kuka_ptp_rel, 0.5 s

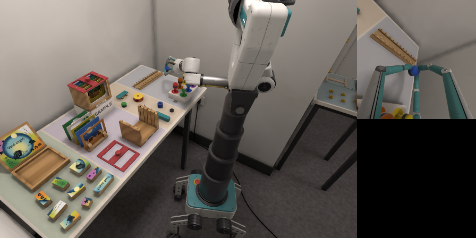R joints -32 5 7 119 -47 -52 130, 358 -507 930, 55 -69 -47, -54 -73 42, 22, tips 0 -20 199, 9 6 199, -19 11 199. Torso joints 513. Base. Camera 180 680 1595, 5 -74 -68, -99 -11 4

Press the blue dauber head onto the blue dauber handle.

PTP_REL {A1 -16.29, A2 -3.81, A3 -4.29, A4 11.67, A5 0.41, A6 0.39, A7 -1.16}
GRIP(7.4)
SET_thumb({thumb_x 0.0, thumb_y -5.9, thumb_z 3.0})
SET_index({index_x 7.7, index_y 4.9, index_z 4.9})
SET_middle({middle_x -8.1, middle_y 3.8, middle_z 4.0})
